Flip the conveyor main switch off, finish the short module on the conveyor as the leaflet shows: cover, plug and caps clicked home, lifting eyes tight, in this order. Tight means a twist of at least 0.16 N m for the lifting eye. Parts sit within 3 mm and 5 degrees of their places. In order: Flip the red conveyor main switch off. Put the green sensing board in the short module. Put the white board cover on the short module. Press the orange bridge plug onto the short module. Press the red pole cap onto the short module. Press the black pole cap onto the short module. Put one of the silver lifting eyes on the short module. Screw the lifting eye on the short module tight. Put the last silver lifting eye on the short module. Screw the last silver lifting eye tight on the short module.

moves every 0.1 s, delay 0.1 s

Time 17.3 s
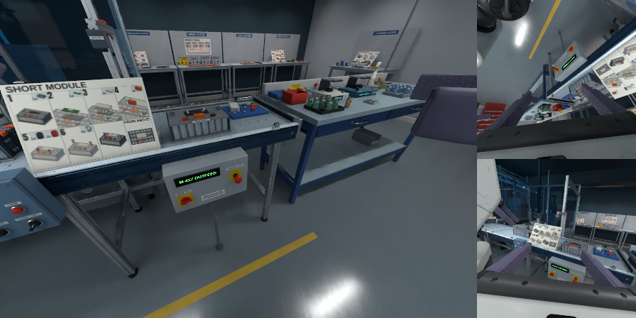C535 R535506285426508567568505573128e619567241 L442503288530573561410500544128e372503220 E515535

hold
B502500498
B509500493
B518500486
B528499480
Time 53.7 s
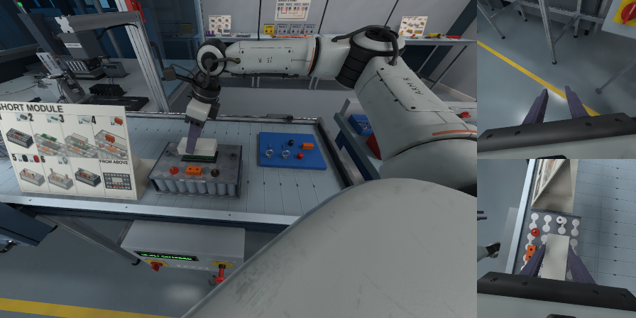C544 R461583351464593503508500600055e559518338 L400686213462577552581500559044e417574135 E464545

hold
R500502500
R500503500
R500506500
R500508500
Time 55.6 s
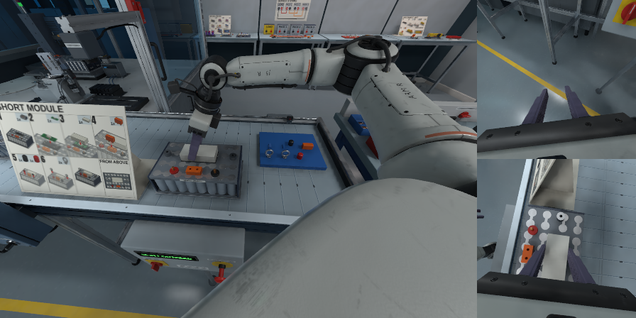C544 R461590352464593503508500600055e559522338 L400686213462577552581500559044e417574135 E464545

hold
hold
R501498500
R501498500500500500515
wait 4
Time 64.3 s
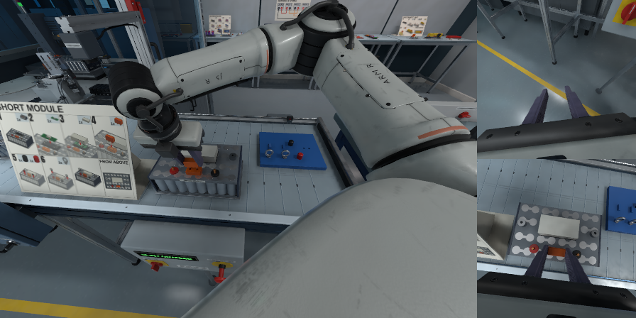C544 R464585334503593537600500492043e532511334 L400686213462577552581500559044e417574135 E464545

R499510500
R500510500
R500508500
R500506500
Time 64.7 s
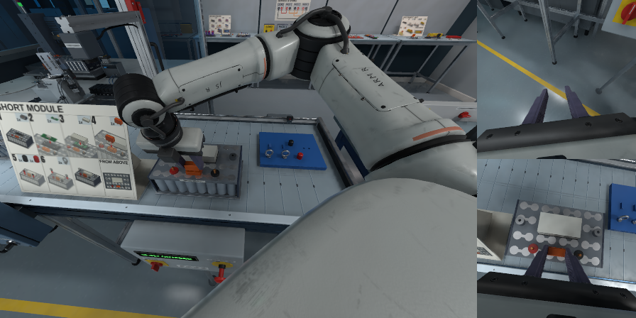C544 R464588334503593537600500492043e531513334 L400686213462577552581500559044e417574135 E464545

R500506500
hold
R500504500
R500501500
R499500500
R499499500
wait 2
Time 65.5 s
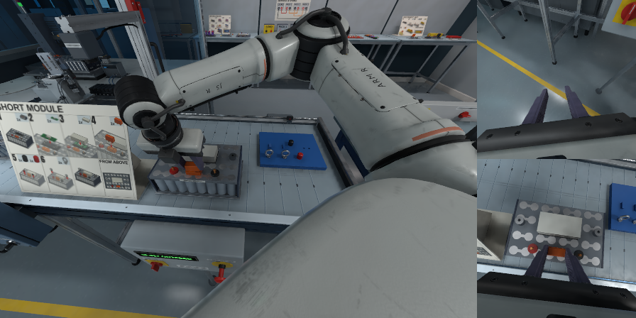C544 R464588334503593537600500492043e531513334 L400686213462577552581500559044e417574135 E464545

R499499500500500500515
hold
hold
hold
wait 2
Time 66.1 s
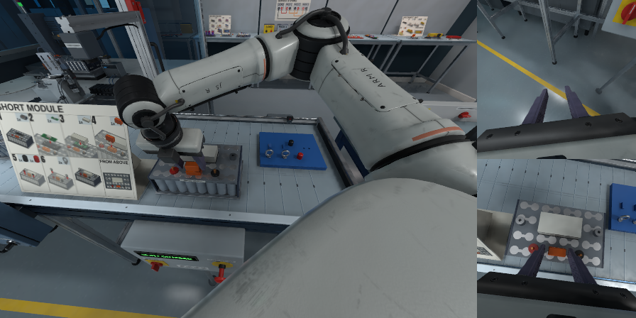C544 R464588334503593537600500492058e531512334 L400686213462577552581500559044e417574135 E464545

R502494501
R503484501
R513477504
R529476510499499500500
R544481516499498500486
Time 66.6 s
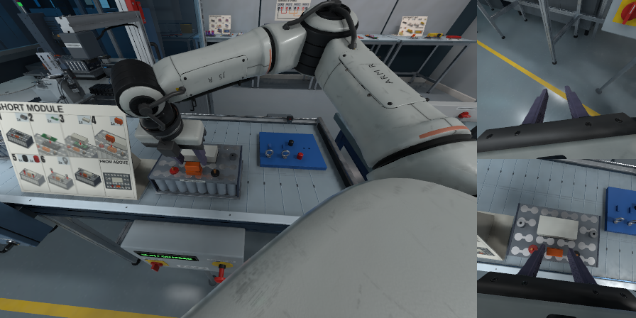C544 R466582335503593537600500492058e535510334 L400686213462577552581500559044e417574135 E464545

R553491519500498500500e560499502
R556499521500498500500
R556504521
R556508521500499499500
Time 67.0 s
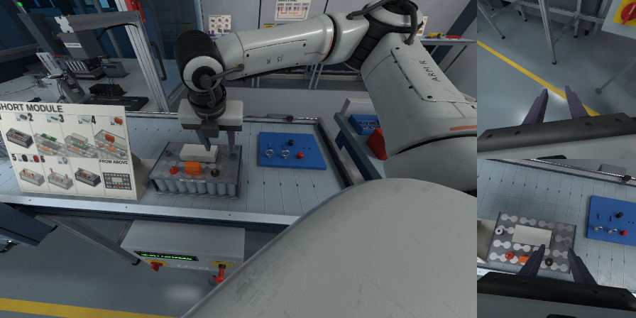C544 R488577343501593537600501496058e561510335 L400686213462577552581500559044e417573135 E464545

R556510521500498499500
R556512520500498499500
R556514520
R556515520501499499500
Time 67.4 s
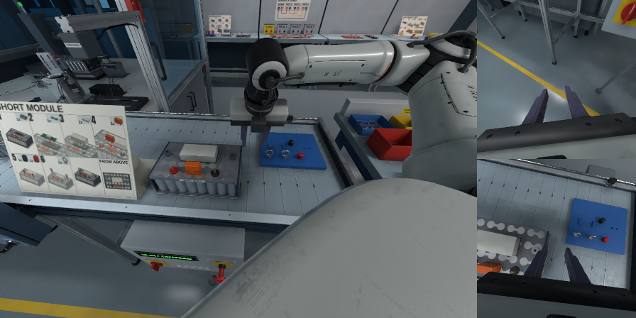C544 R513581352500593536600501499044e588521328 L400686213462577552581500559044e417573135 E464545

R555516520500498499500
R555518520500498499500
R554520520
R552521519500499500500
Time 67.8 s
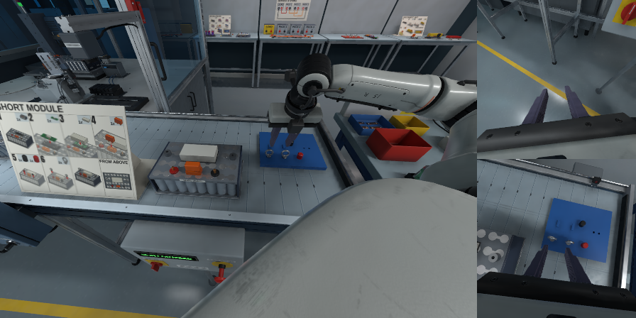C544 R538588361499593536600500502044e609533313 L400686213462577552581500559044e417573135 E464545

R548521518e520521466
R539520514501499499500
R524519509
R513515504
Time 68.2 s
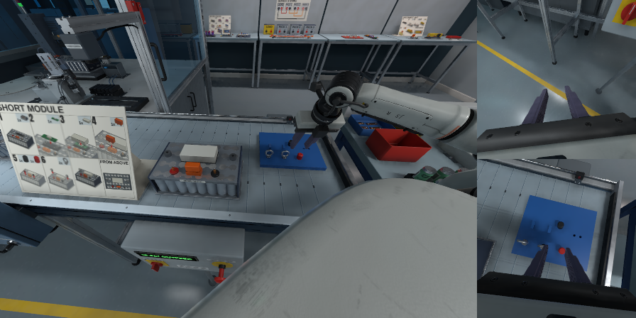C544 R560599369498593537600500503044e619543296 L400686213462577552581500559044e417574135 E464545

R504507502
hold
R500500500
hold
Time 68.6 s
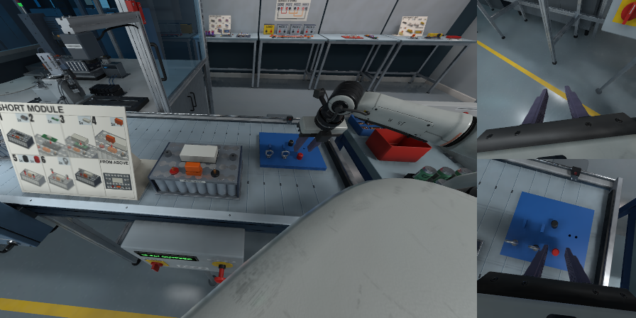C544 R562602369499593537600500503044e620543296 L400686213462577552581500559044e417574135 E464545

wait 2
R499505499
R499511499
R500515499
R500517499
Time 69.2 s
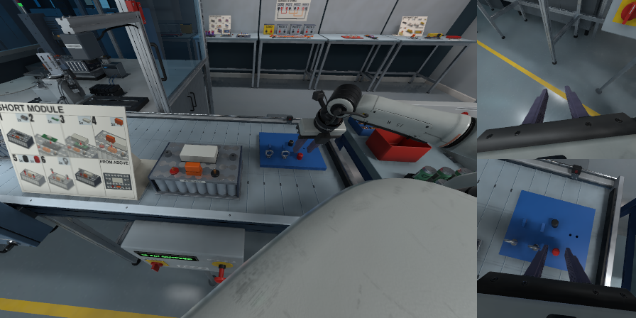C544 R562605369499593537600500503044e620543296 L400686213462577552581500559044e417574135 E464545

R500514500
R500510500
R500505500
hold
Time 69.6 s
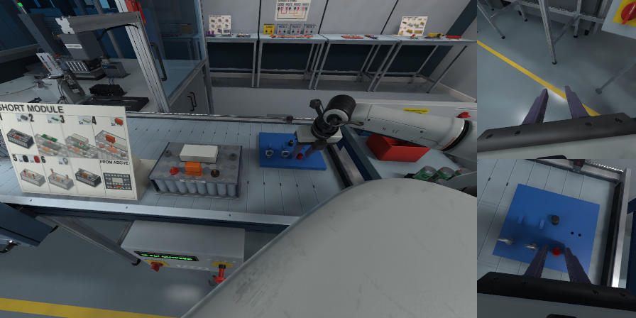C544 R562611369499593537600500503044e620543296 L400686213462577552581500559044e417574135 E464545

hold
R500500500500500500471
hold
hold
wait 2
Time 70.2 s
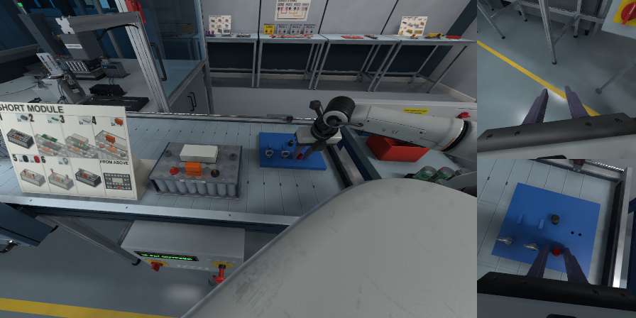C544 R562611369499593537600500503021e620542296 L400686213462577552581500559044e417574135 E464545

hold
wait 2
R498489499
R495477498500499500500
R485467495500497500500
